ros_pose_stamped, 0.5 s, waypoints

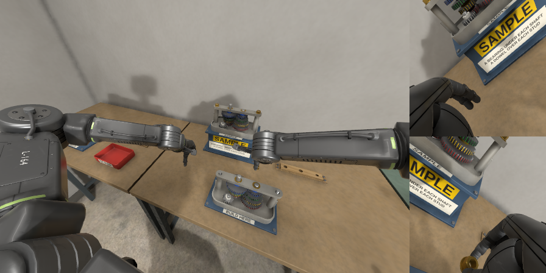R 530 -18 163, 1 0 -100, 98 -22 1, 6, tips 13 26 105, 13 51 106, 5 38 53, -8 36 47, -18 35 43. L 496 261 131, 0 0 -100, -100 -9 0, 75, tips 13 4 104, 20 -83 105, 5 -83 105, -8 -34 55, -17 -33 50. Base. Camera 134 34 576, 72 30 -62, 39 -92 0
right_pose: {position: {x: 0.5305, y: -0.0183, z: 0.1632}, orientation: {x: 0.781, y: 0.624, z: 0.004, w: 0.001}}
right_gripper: {position: 0.0061}
right_thumb: {thumb_x: 0.0131, thumb_y: 0.0256, thumb_z: 0.1045}
right_index: {index_x: 0.0133, index_y: 0.0506, index_z: 0.1056}
right_middle: {middle_x: 0.0054, middle_y: 0.0379, middle_z: 0.0531}
right_ring: {ring_x: -0.0082, ring_y: 0.0360, ring_z: 0.0470}
right_little: {little_x: -0.0184, little_y: 0.0354, little_z: 0.0429}
left_pose: {position: {x: 0.4961, y: 0.2614, z: 0.1307}, orientation: {x: 0.738, y: -0.674, z: 0.000, w: 0.001}}
left_gripper: {position: 0.0746}
left_thumb: {thumb_x: 0.0126, thumb_y: 0.0044, thumb_z: 0.1045}
left_index: {index_x: 0.0201, index_y: -0.0830, index_z: 0.1054}
left_middle: {middle_x: 0.0047, middle_y: -0.0827, middle_z: 0.1054}
left_ring: {ring_x: -0.0080, ring_y: -0.0342, ring_z: 0.0551}
left_little: {little_x: -0.0175, little_y: -0.0326, little_z: 0.0499}
base: {forward: 0.0000, left: 0.0000, turn_left: 0.000}

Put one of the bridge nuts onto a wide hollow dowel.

right_pose: {position: {x: 0.4696, y: 0.0979, z: 0.1704}, orientation: {x: 0.764, y: 0.645, z: -0.001, w: -0.001}}
right_gripper: {position: 0.0000}
right_thumb: {thumb_x: 0.0136, thumb_y: 0.0347, thumb_z: 0.1020}
right_index: {index_x: 0.0144, index_y: 0.0414, index_z: 0.1026}
right_ring: {ring_x: -0.0083, ring_y: 0.0356, ring_z: 0.0471}
right_little: {little_x: -0.0180, little_y: 0.0349, little_z: 0.0430}
left_pose: {position: {x: 0.4960, y: 0.2619, z: 0.1307}, orientation: {x: 0.738, y: -0.674, z: 0.000, w: 0.001}}
left_gripper: {position: 0.0744}
left_thumb: {thumb_x: 0.0125, thumb_y: 0.0043, thumb_z: 0.1045}
left_index: {index_x: 0.0200, index_y: -0.0831, index_z: 0.1054}
left_middle: {middle_x: 0.0047, middle_y: -0.0831, middle_z: 0.1054}
left_ring: {ring_x: -0.0081, ring_y: -0.0342, ring_z: 0.0553}
left_little: {little_x: -0.0172, little_y: -0.0326, little_z: 0.0499}
